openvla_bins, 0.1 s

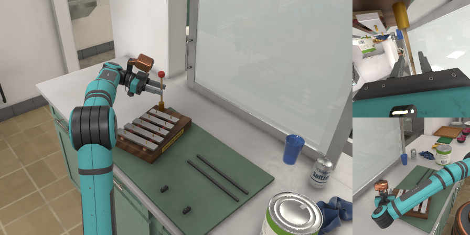R -63 -118 1351, 95 30 -6, 23 -57 79, 37. Camera 865, 1 -81 -59

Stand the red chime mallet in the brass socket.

128 128 128 128 128 128 104
